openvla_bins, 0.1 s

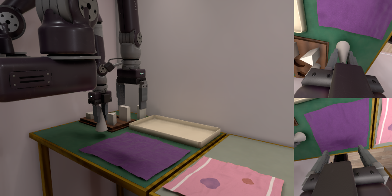R -55 19 784, 0 98 19, 77 12 -63, 94. L -207 92 991, 0 98 18, -62 14 -77, 33. Base. Camera 361, 0 -98 -19

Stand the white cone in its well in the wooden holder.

128 128 128 128 128 128 255 129 115 139 128 124 127 62 128 128 128
